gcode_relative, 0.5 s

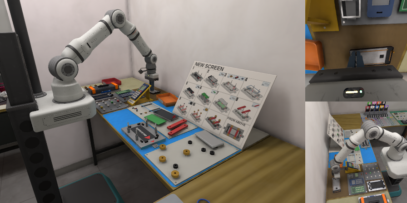R 651 117 855, 0 0 -100, -6 100 0, 3. Base. Camera -90 -1068 1305, 49 79 -37, 84 -54 -3

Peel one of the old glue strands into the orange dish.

G91 G1 X-6.0 Y-62.4 Z45.5 A0.1 B0.1 C-3.8 S0.0
